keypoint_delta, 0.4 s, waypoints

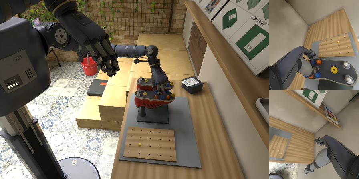R -102 231 417, 0 100 0, 89 0 -45, 96, tips 15 -12 123, 21 106 124, 4 106 125, -13 107 122, -28 104 102. L 124 606 768, 0 100 -1, -41 1 91, 28, tips 15 -27 125, 24 -73 127, 6 -67 126, -10 -40 66, -22 -39 60. Base. Camera 843, 0 61 79, 100 0 0

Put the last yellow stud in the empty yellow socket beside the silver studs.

R497499498500500501500500501 L439551360493499493505500511t500500500i499505499m500500500r500500500l500500499 B500500500
